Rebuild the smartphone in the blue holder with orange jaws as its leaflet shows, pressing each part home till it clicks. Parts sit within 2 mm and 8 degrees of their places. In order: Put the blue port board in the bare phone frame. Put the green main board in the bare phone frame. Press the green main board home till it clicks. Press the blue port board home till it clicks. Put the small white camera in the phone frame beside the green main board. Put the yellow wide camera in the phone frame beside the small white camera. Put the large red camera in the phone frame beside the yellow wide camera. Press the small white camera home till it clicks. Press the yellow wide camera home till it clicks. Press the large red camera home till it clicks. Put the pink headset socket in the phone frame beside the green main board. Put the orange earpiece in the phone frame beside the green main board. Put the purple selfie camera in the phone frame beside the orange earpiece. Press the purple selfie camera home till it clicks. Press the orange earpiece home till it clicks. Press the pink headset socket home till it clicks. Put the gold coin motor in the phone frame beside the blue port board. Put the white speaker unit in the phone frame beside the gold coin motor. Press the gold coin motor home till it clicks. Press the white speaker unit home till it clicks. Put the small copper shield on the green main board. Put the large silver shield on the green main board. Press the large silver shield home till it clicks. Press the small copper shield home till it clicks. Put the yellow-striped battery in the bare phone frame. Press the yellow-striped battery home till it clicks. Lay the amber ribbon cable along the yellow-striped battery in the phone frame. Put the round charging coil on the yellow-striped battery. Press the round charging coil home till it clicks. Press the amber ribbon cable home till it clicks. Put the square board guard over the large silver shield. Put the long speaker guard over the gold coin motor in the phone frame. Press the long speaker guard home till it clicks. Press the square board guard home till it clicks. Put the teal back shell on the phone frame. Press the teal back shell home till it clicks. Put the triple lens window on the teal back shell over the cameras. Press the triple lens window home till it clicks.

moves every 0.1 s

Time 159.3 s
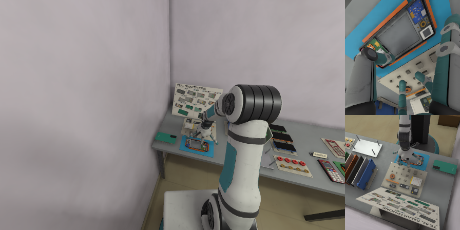C543 R556683384503599511525488596061t500461641i612464630m523531641r477532642l388463630e549544306

R474504550495500502500t500500499i500500499m500500499r500500499l500500499
R472504552495500502500t500501500i501500499l499500499
R473504551495500502500t500502499i499500501m499499499r501499499l500500499
R475504547495500502500t500500499i502499498m500499500r500500499l497499497
R479503540496501502500t500502499i501500499m499498499r501498499l498499498
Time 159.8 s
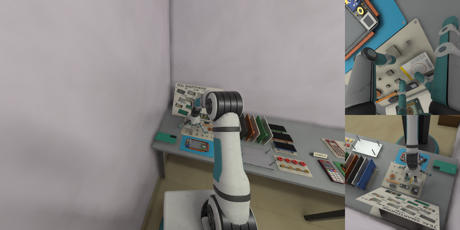C543 R543685408501600501526498597059t500464640i610464632m522531640r478531641l392465633e544561326

R485501528497500501500t500499500i503499497m500500499r500500499l496499496
R491500517499500501500
R496500509500500501500
R499500504
R500499502
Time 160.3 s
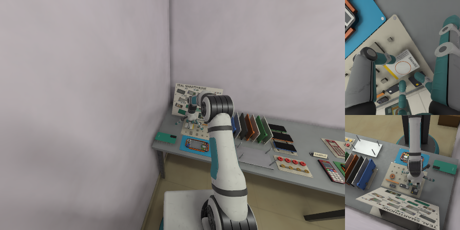C543 R538686418499600498526502597059t500463640i611464631m522530639r478530640l392465633e542569332

R501499500
hold
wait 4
R502499499
hold
hold
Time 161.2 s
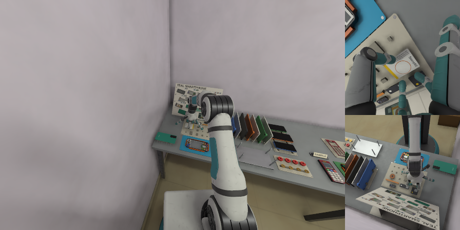C543 R538686418499600498526502597059t500463640i611464631m522530639r478530640l392465633e542569332

hold
R500503499
R500507499
R500508499
R501505499
R501503499
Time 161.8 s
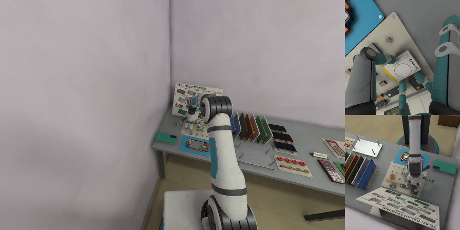C543 R538689418499600498526502597059t500463640i611464631m522530639r478530640l392465633e542571333

R501502499
hold
Rt500499500
Rm499499498r501499498
Rm497496494r503496494
hold
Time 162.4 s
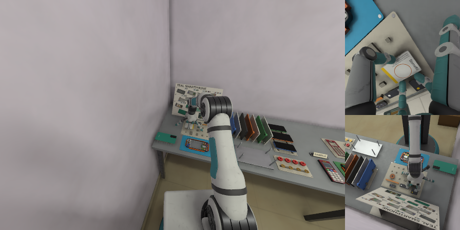C543 R538690418499600498526502597057t500462639i611464631m521529637r479529637l392465633e542571333

Rt500502500m500500501r500500501
Rt500505498i499500500m500499502r500499502l498499498
Ri497501502l500499500
Ri497501503r501497500l501500501
R501498500t500504498i498501501m499497499r501497499l501500501
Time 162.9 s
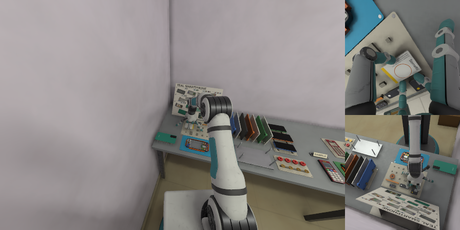C543 R538690418499600498526502597056t500463638i606465635m520529638r480529638l393465634e542571333

R501496499
R501495499l501501501
R501493499
hold
R501496499i503499497l501500501
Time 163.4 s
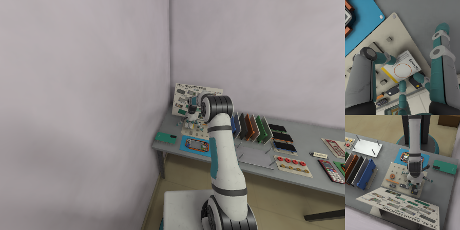C543 R538688418499600498526502597055t500464638i602467638m520529638r480529638l393466635e542570332

hold
hold
hold
R501497498
R501495494
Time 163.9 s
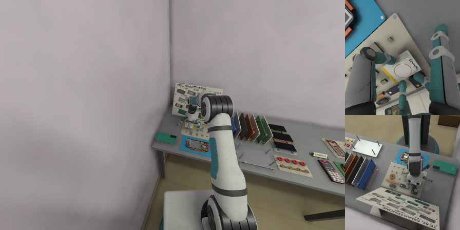C543 R538687417499600498526502597055t500464638i601467639m520529638r480529638l395466636e542570332

R504495482
R506496468
R509497454501500500500
R510498445
R511499440501500499500
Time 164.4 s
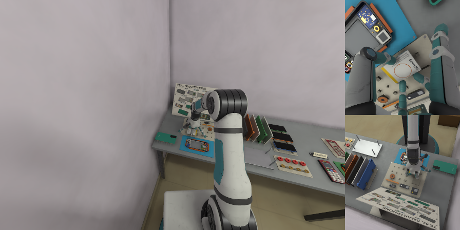C543 R542686396499600500526500597055t500464638i601467639m520529638r480529638l395466636e544557322

R511499440
R510499445
R509499454500501500500
R506501469
R504503482500500500500
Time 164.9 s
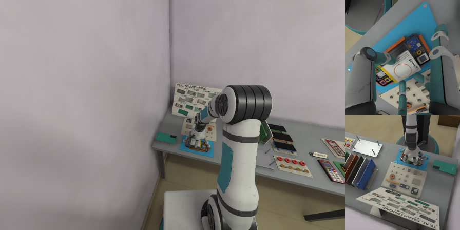C543 R546686374500600501527499596055t500464638i601467639m520529638r480529638l395466636e545545308

R502504492
R501505497
R500504499
R500503500
hold
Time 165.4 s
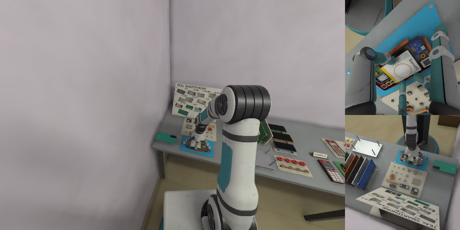C543 R546689372500600501526499596055t500464638i601467639m520529638r480529638l395466636e546546308

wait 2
R501498499t500502499i502499498m500499499r500499499
R501497499t500501500i501500500m500499500r500499500
Rt500499501m500501501r500501501
Rt500499502m501501502r499501502
R500496499t500498502i502499498l499500499
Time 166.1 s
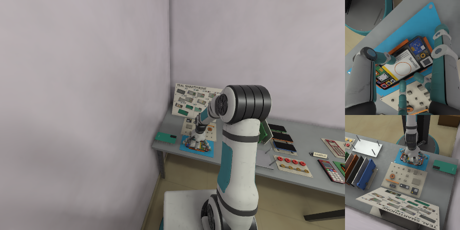C543 R546689372500600501526499596056t500463638i601467640m520529638r480529638l395466636e546546308

R501493500t500499501i507498495m501501501r499501501l496499496
R501489501501500500500i509497493
R502488504503500499500t500499500i509497493m501501501r499501501l496498496
R504490510506500498500t500496504i506498495m503504505r497504505l497499497
R505494517509500498500t500494507m504505507r496505507l496498496
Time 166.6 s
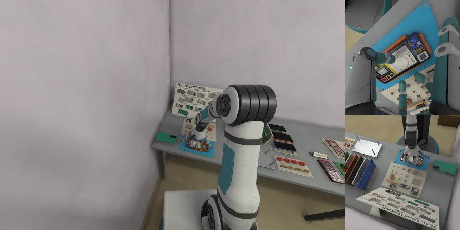C543 R546684374501600504526496596060t500462640i610464632m522531640r478531640l396466636e545544305

R505497517509500498500i502499497
R504498512507499498500
R503499507505499499500l495499496
R502499503503500499500i502500499
Ri501500500
